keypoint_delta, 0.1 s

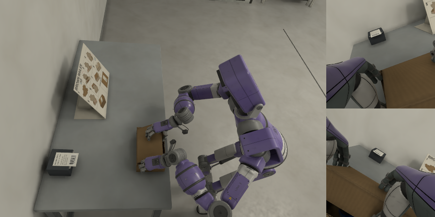R 84 1151 731, -19 98 -12, -98 -20 -8, 64, tips 15 7 125, 21 85 125, 4 88 125, -13 86 122. L 63 1179 589, -1 97 25, 99 -3 16, 56, tips 16 -15 124, 22 -86 125, 4 -87 125, -13 -88 122. Base. Camera 2054, 8 77 63, 99 -11 0

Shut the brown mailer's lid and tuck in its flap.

R505506491493497500520507502t500506500i500496500m500494500r500500500 L500517502517497500500503498t499507500i499499500m500500500r500500500 B500500500
